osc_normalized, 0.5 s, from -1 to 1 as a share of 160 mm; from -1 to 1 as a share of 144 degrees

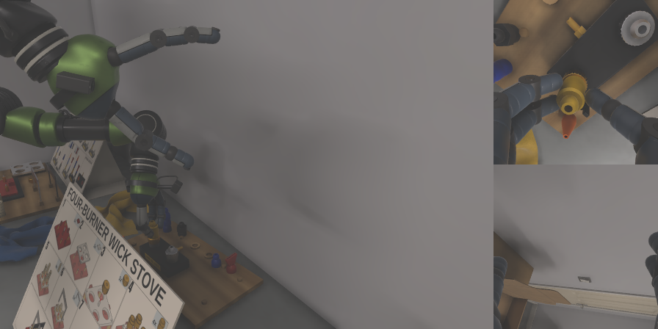R 651 -271 471, 97 -8 -24, 24 -2 97, 126, tips 0 -75 146, 12 74 147, -12 74 147. L 554 101 88, 5 8 -100, -31 -94 -9, 21, tips 0 17 143, 12 -20 146, -12 -20 147. Base. Camera 632 -699 562, 17 91 -37, 98 -19 0

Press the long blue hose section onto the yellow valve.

[0.000, 0.000, 0.000, 0.000, 0.000, 0.000, -1.00, 0.000, 0.000, 0.000, 0.000, 0.000, 0.000, 0.000, 0.000, 0.000, 0.005, 0.004, 0.002, 0.001, -0.003, 0.000, 0.46, 0.000, 0.043, 0.021, 0.000, -0.017, 0.006, 0.000, -0.027, -0.001, 0.000, 0.000, 0.000]
